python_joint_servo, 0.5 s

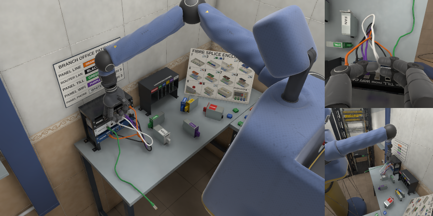R joints 105 5 -118 86 -70 21 77, 777 77 197, -9 -8 -99, -3 100 -8, 0, tips 0 -12 158, 15 7 159, -15 13 160. Torso joints 885. Base. Camera -125 637 1205, 54 -51 -67, -69 -73 1
arm.servo_j([1.831, 0.089, -2.061, 1.495, -1.221, 0.359, 1.352])
arm.gripper.move(0.000)
arm.move_thumb(0.000, -0.012, 0.158)
arm.move_index(0.015, 0.007, 0.159)
arm.move_middle(-0.015, 0.013, 0.160)
torso.move(0.885)
base.move(0.000, 0.000, 0.000)

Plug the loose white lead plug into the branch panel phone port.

arm.servo_j([1.823, 0.091, -2.057, 1.460, -1.229, 0.411, 1.312])
arm.move_thumb(0.000, 0.002, 0.149)
arm.move_index(0.015, -0.002, 0.154)
arm.move_middle(-0.015, -0.001, 0.153)
